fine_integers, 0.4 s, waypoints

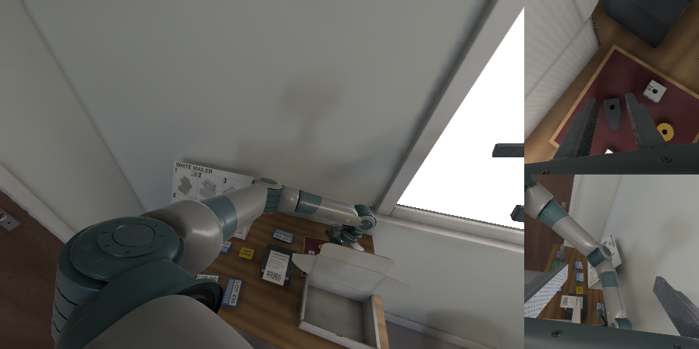R 543 -61 600, -18 93 -33, 95 25 19, 128. L 549 133 36, -36 12 -93, 31 95 0, 42. Base. Camera 119 60 781, 56 55 -62, 70 -71 0
54293,-6098,59993,-11437,-17058,-10395,12800,54868,13322,3552,-4291,-27261,-899,4239,0,0,0

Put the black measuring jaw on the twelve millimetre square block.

54285,-6116,59997,-11433,-17063,-10398,12800,54809,13339,2842,-4298,-27281,-910,4239,11,11,2
